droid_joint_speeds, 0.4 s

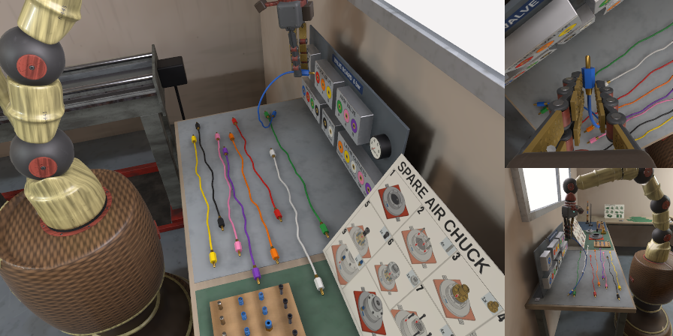R joints -1 19 13 74 -3 70 44, 691 -5 1047, 7 -5 -100, -68 -73 -1, 14. Torso joints 89. Base. Camera 256 -801 1506, 24 71 -66, 91 -40 -9

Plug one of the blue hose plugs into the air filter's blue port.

[-0.29, 0.16, 0.04, -0.08, 0.02, -0.13, -0.40, 1.00, 0.000, 0.000, 0.000, 0.000]
